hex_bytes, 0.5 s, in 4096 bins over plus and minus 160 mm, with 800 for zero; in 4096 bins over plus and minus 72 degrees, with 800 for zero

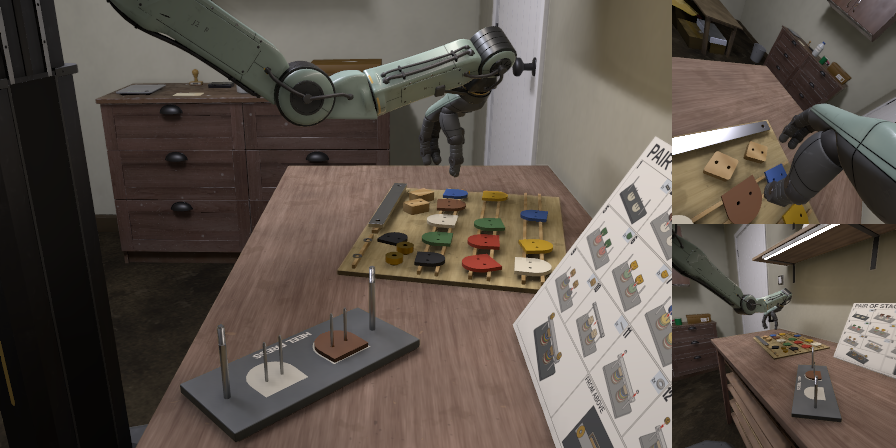R 211 358 1301, 0 100 1, -35 -1 94, 71, tips 19 11 149, 31 101 150, 8 101 150, -14 49 79. Base. Camera 452, -1 35 94, 100 2 0

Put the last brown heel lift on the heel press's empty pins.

8755AC91C80180361D61D800800800800800800800800800800800800800800800
